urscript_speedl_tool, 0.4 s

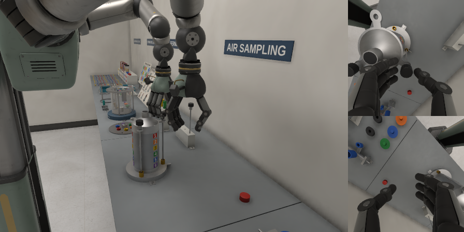R 44 231 611, 1 100 0, -91 1 41, 42, tips 0 -31 145, 23 29 147, 0 29 147, -23 28 146. L -40 276 856, -1 100 0, 68 1 73, 34, tips 0 27 145, 23 -25 146, 0 -25 146, -23 -25 147. Base. Camera 527, 1 32 95, 100 -2 0

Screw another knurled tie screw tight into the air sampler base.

speedl(in_tool([0.000, 0.000, 0.000, 0.00, 0.00, 0.00]), a=5) # right
rq_move(170) # right
set_thumb([0.000, 0.000, 0.000]) # right
set_index([0.000, 0.000, 0.000]) # right
set_middle([0.000, 0.000, 0.000]) # right
set_ring([0.000, 0.000, 0.000]) # right
speedl(in_tool([0.000, 0.001, 0.000, -0.01, 0.00, -2.16]), a=5) # left
rq_move(189) # left
set_thumb([0.000, -0.005, -0.001]) # left
set_index([0.000, 0.003, 0.000]) # left
set_middle([0.000, 0.005, 0.000]) # left
set_ring([0.000, 0.000, 0.000]) # left
set_base([0.000, 0.000, 0.000])
